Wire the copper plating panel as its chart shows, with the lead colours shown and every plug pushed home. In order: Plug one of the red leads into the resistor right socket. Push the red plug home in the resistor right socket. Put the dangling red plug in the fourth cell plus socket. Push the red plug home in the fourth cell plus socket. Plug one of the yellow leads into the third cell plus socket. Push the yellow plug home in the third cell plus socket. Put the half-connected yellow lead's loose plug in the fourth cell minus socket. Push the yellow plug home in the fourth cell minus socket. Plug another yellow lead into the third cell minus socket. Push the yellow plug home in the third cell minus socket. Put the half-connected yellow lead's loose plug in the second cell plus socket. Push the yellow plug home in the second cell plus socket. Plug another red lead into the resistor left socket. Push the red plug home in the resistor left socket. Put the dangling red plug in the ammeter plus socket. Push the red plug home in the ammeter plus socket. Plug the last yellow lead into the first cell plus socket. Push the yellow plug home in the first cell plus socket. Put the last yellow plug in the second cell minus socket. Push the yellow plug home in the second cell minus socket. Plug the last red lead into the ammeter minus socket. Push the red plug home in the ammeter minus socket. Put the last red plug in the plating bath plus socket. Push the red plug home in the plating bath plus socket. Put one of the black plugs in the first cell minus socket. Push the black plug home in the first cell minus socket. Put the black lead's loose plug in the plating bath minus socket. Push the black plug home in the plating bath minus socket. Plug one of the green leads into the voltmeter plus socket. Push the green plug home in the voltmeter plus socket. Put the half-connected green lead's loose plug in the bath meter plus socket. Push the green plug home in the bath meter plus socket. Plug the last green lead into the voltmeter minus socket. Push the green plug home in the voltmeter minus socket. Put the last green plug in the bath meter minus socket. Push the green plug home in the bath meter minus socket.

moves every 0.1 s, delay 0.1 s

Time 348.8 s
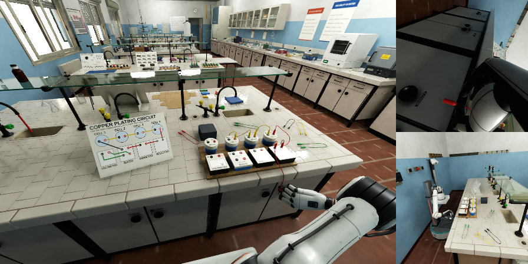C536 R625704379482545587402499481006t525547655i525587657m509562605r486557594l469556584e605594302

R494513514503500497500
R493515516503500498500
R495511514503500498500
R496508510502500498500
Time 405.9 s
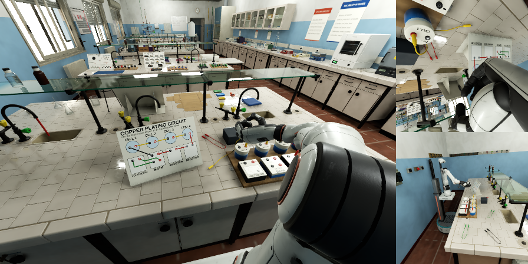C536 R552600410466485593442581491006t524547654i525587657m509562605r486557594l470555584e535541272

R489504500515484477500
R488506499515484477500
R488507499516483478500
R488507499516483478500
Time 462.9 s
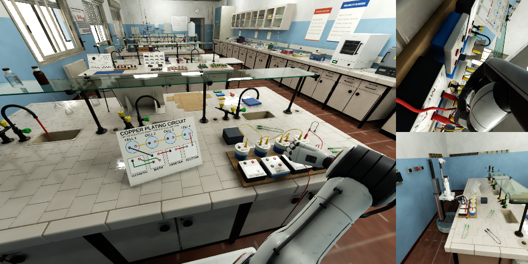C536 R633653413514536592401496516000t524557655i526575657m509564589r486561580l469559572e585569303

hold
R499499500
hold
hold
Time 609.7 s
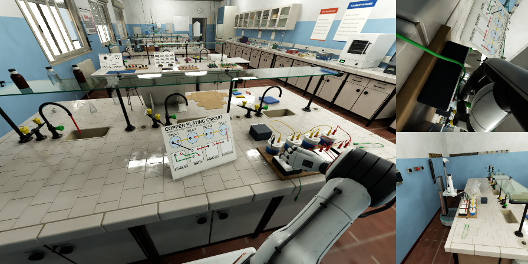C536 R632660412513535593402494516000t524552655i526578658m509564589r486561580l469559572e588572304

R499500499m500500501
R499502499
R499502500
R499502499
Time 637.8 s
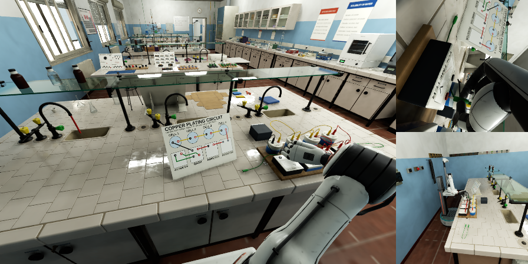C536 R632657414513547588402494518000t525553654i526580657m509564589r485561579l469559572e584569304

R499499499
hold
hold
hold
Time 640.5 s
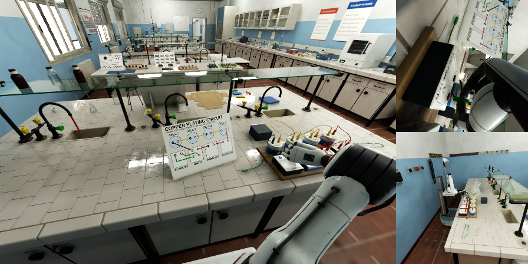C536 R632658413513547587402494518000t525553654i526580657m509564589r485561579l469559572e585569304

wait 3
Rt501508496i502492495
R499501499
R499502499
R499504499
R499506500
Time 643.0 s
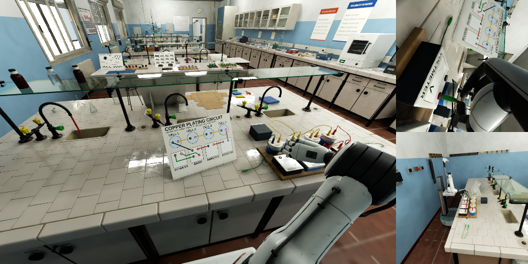C536 R631652412513547587402494518001t524550654i526583656m509561602r486559587l469556578e582566302

Rt500503500i500498500m500501504r499498507l501499506
Rt500505500i500495500
R499500500t500505500i500495500
Rt500504500i500495500r500500501
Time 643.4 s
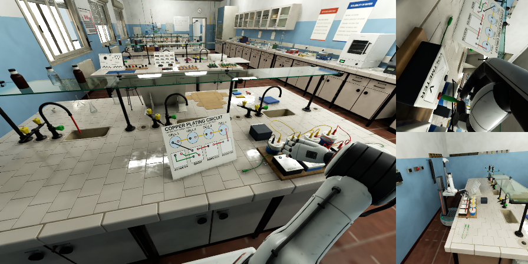C536 R631652412513547587402494518000t524554655i526580657m509562605r486557593l470555584e582566302

Rt500503500i500495500
Rt500503500i501495500
Rt500504500
Rt500501499i500497498m499500500
R499499499t500502499i500496498m500500497r500501497l501501498
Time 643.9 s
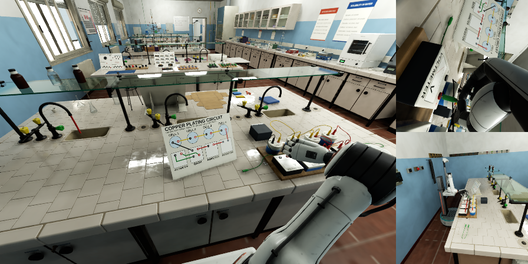C536 R631652412513547587402494518000t524557655i526575658m509562605r486557594l470555584e582566302

R499501499t501505497i501494496m500499495r500500496l501501497
R499503499t502509496i502491495r500500496l501501496
R499504499i502491495m500500495r500500496l501501496
R499506499m500500495r500500496l501501497
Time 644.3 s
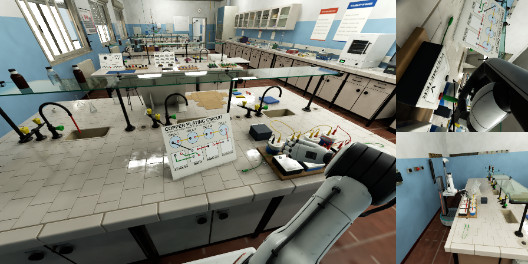C536 R631653412513547588402494518000t524558654i527574657m509562600r486557589l470557580e583566302

R499507499m500500496r500501496l501501497
R499509500m500500496r500501496l500501497
R499510500m500500496r500501496l500501497
R498512500m500500496r500501496l500501497
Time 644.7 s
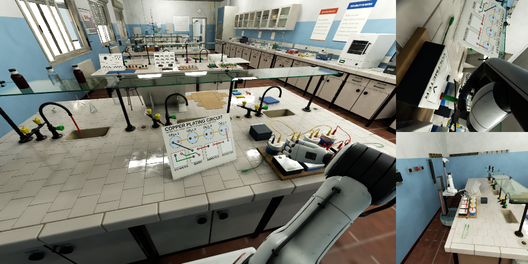C536 R632654412513546588402494518000t524558654i527574657m509562594r486558584l470558576e584567303

R499511500m500501496r500501496l500501497
R499512499r499501497
R499514499m500502498r499502498
R499516499
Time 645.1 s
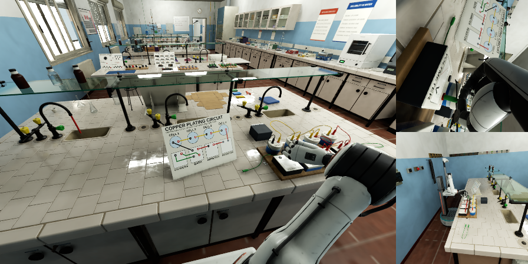C536 R632654412513546588402494518000t524558654i527574656m509563590r486560580l469559573e584567303

R500500501500500500500r500502499
hold
hold
hold
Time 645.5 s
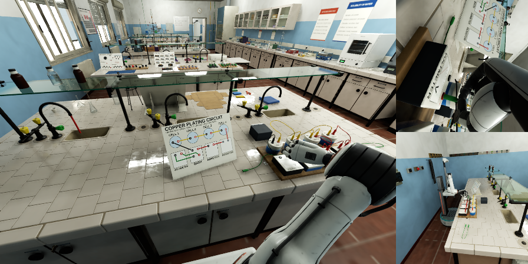C536 R632654412513546588402494518000t525558654i527574657m509564589r486561579l469559573e584567303

hold
R499501499
R499500499
hold
R499500500
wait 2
Rt501508496
Rt501504497i501496497m500499503r500499502l501499502
Rt500495499i499506499m499499508r500499506l501497508
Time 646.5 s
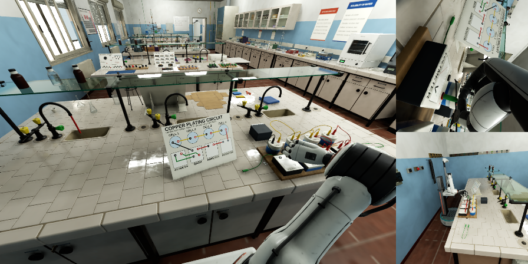C536 R632654412513546588402494518000t525558654i527574657m509564589r486561579l469559573e583567303

Rt500490500i498512500m500497512r500495510l501498506
Rt500489502i498513501m500499510r500497510l501498509
Rt500493501i499507501m500501505
Rm500500503r500500503
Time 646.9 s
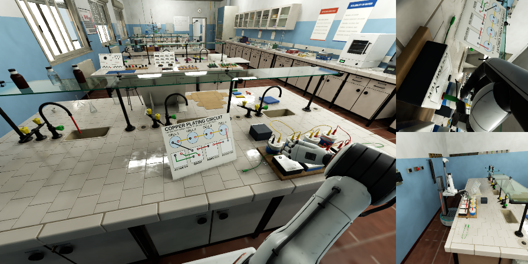C536 R632654412513546588402494518004t525548655i525586657m509561602r486557591l470556582e583567303

Rm500500503r500500502l500500501
R499499498
R498498492
R497496485
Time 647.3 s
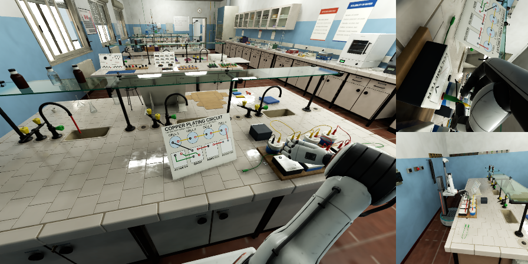C536 R632654411513546588402494518007t525546655i525587657m509562605r486557594l470555584e583566302

R496494475500500499500
R494491465501499498500
R489485456502496494500
R486480454504493488500
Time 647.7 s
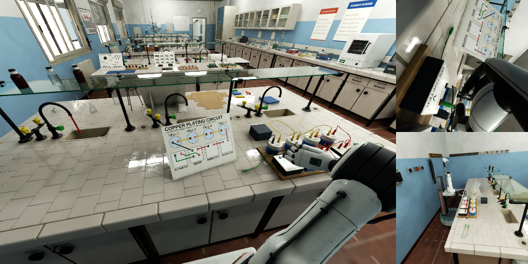C536 R629650396514543589401498516007t525546655i525587657m509562605r486557594l470555584e578559294

R485477468507490481500
R485478486510486476500
R486479498511484474500
R487479502511484474500
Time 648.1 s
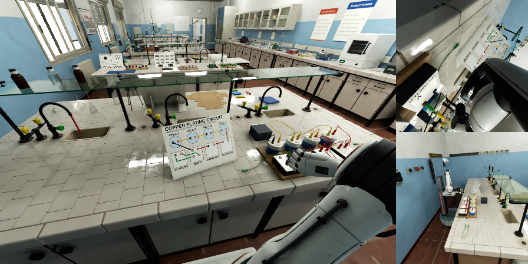C536 R623639388509525596405530501007t525546655i525587657m509562605r486557594l470555584e570552287

R488480502511484475500
R488481502512483474500
R489485502512483475500
R489489503512483475500
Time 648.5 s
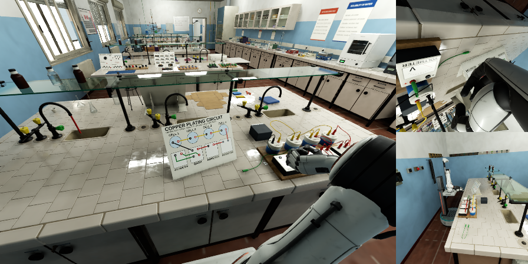C536 R617630389490507599425565488007t525546655i525587657m509562605r486557594l470555584e565550286

R490494503512483476500
R490497503512483476500
R490499503513483477500
R490499504513482476500
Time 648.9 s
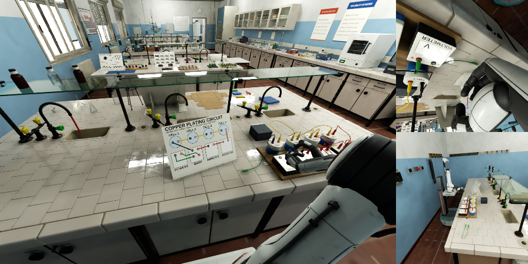C536 R612628390464496593458590488007t525546655i525587657m509562605r486557594l470555584e565550287

R490499504513482477500
R490499504513481477500
R490499504513481477500
R490497505514481478500
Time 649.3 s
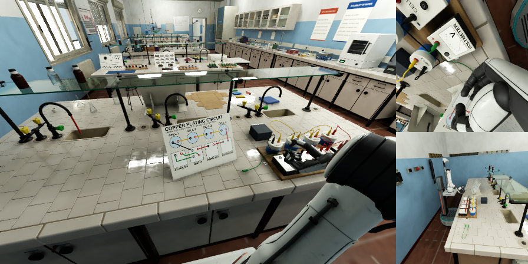C536 R605628392434496575498600504007t525546655i525587657m509562605r486557594l470555584e566551289

R489497505514480478500
R488497506513480478500
R488497506513480478500
R488497505514480478500
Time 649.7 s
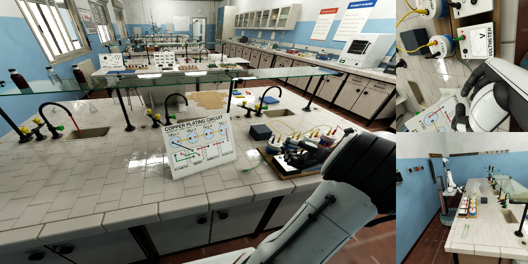C536 R600628393416506554523594525007t525546655i525587657m509562605r486557594l470555584e566552292

R487496505514479479500
R487496505514479479500
R486496506514479479500
R486495506514478479500
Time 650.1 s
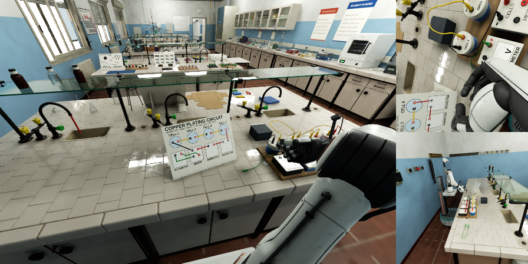C536 R594628394408526527538575554007t525546655i525587657m509562605r486557594l470555584e565552294

R485495505514477479500
R485497505513477480500
R484500505513478480500
R483504505513477480500
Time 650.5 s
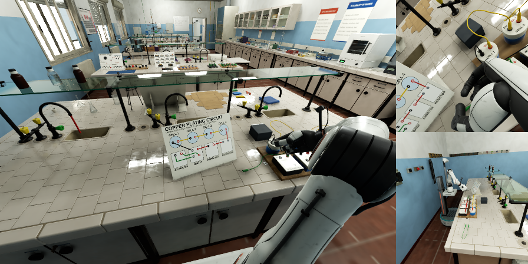C536 R588629395417555501531546583007t525546655i525587657m509562605r486557594l470555584e562551296

R483510503513476481500
R483514503513476481500
R483517503513477482500
R483517503513477482500
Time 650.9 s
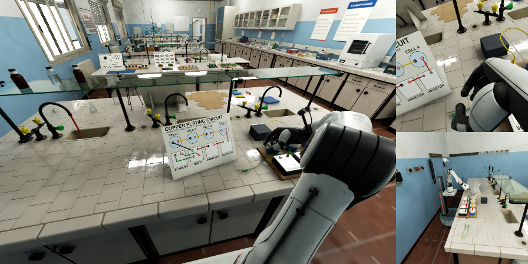C536 R582636396435575487510525596007t525546655i525587657m509562605r486557594l470555584e558550297

R483520503513476482500
R483525502512477483500
R486536502510481486500
R490545502508485489500
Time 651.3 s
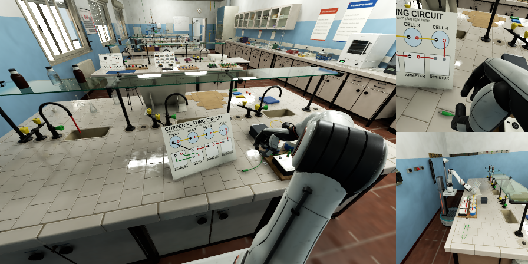C536 R577649397462591484480508598007t525546655i525587657m509562605r486557594l470555584e555550299

R494547501505492494500
R497542499502497498500
R499534498501500499500
R500526498
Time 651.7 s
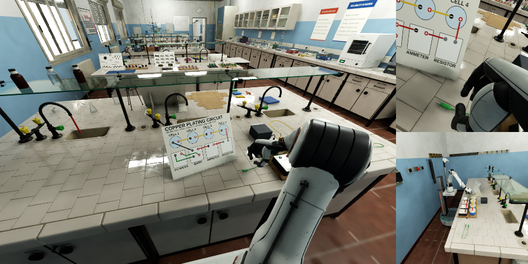C536 R576669398469594485472506596007t525546655i525587657m509562605r486557594l470555585e558553304

R500514498
hold
R500499499
hold
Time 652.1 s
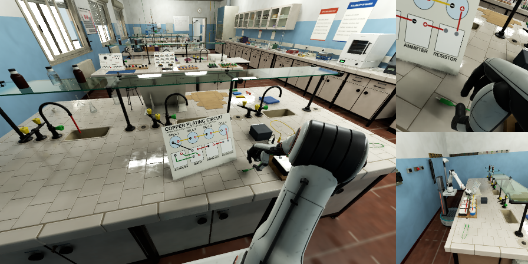C536 R576671397469594486473506596007t525546655i525587657m509562605r486557594l470555584e559554305

R499499499
hold
R495504498
R488512497
R483518496501501500500
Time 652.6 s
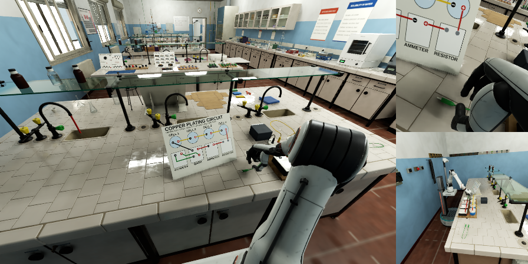C536 R572675397469594486473506596007t525546655i525587657m509562605r486557594l470555584e558554306

R485518495501501500500
R489515495
R492511497
R494506498
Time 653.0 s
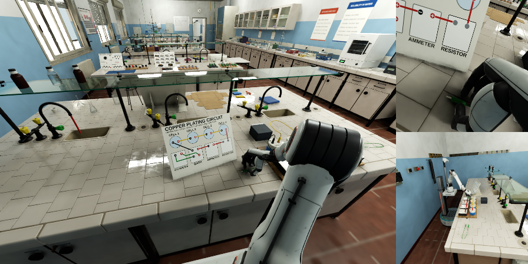C536 R568681395468594486474505596007t525546655i525587657m509562605r486557594l470555584e558555307

R498502498
R500500499500501500500
hold
hold
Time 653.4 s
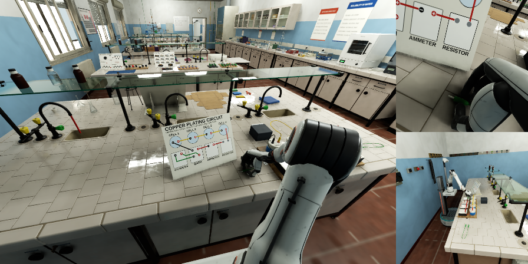C536 R568682395468594487474505597006t525546655i525587656m509562605r486557594l470555584e558555307

Rt500505500i500495500
hold
Ri500495500
Rt500503500i501495500
R499499499t500503500i501495500
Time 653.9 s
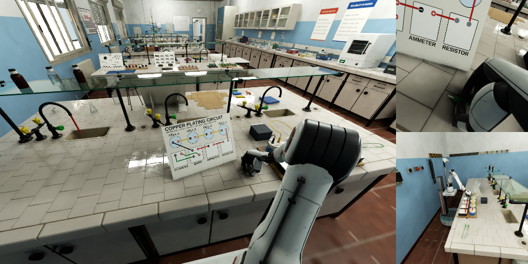C536 R568682395468594487474505597000t525551655i526582657m509562605r486557594l470555584e558555307

Rt500498500i500499500
Rt500502498i500498498m500500499r500501499l500500499
R500500499m500500496r500501497l500501497
Rt500505498i500496498m500499495r500500496l501500496
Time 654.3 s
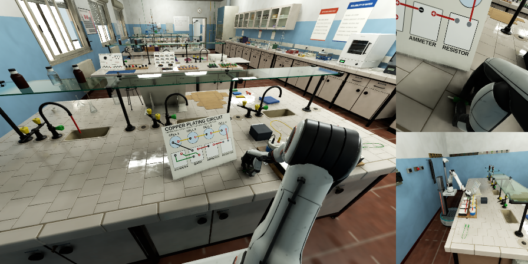C536 R568682395468594486474505597000t525551654i526579656m509562604r486557593l470556584e558555307

R500500499m500500495r500500496l501501496
Rm500500496r500501496
R499501499l500501498
Rr500501498
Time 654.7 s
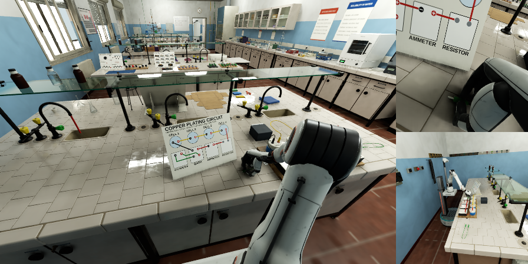C536 R568682395468594487474505597000t524552654i526579656m510562598r486558587l470557579e558555307

R500500499l500500499
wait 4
R500494500500501501500
R500487500499502502500
R500477501499504503500
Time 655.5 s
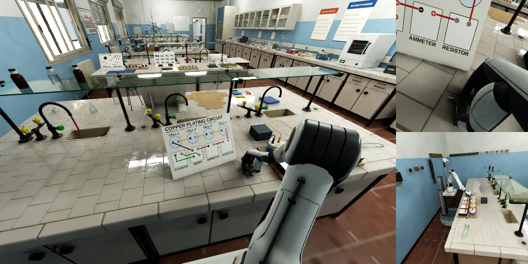C536 R568679395467593486476505597000t524552654i526579656m510562598r486558586l469557578e557554306

R501469501498507505500t501504499i501496499m500501497r499501498l500500498
R502461501495512509500i501497499m500500496r499501496l500501497
R502457502493517513500t501504498i501496498m500500496l501501497
R503456504492519515500t501505498i501495498m500500496r500501496l501501497
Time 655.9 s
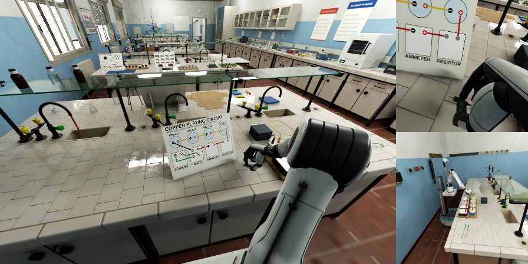C536 R568663397453587488493510599000t525553654i527578656m510562594r486559583l469558575e555550300

R504457504491520516500t501506497i501494497
R503459504490520517500t501507497m500501497r500502497l500501498
R503459503490520517500t501508496i501493496m500502498
R503460503490520517500t501509496i501492496
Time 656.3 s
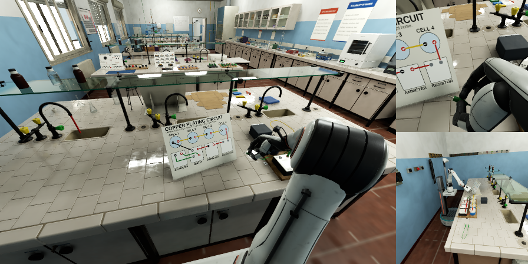C536 R568644399430571495519526595000t525553654i527578656m510563590r486561580l469559573e553548295

R505462503490520517500
R510469502490521518500
R516475502490521520500
R523482502489521521500
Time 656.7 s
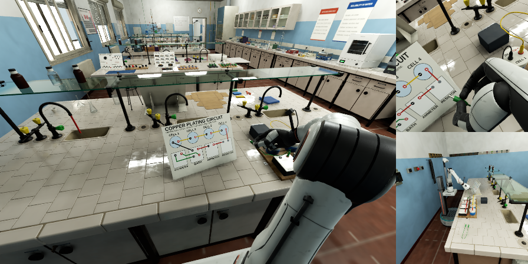C536 R571630401416553509537544582000t525553654i526578657m510564589r486561580l469559572e553547292

R528489502488521521500
R530492502489521521500
R530493501489521521500
R530493501489520521500
